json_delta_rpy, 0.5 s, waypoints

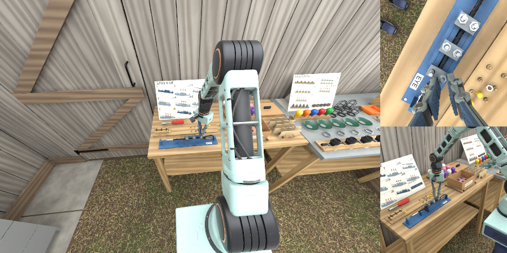R 541 -15 81, 1 0 -100, 71 70 1, 15. Base. Camera 0 126 725, 68 -8 -73, -12 -99 0

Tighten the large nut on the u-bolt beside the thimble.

{"arm": {"position": {"x": 2.4, "y": 7.8, "z": 0.9}, "rotation": {"roll": -0.4, "pitch": 0.3, "yaw": 61.1}, "grip": 0.13}, "base": {"forward": 0.0, "left": -0.3, "turn_left": 0.0}}
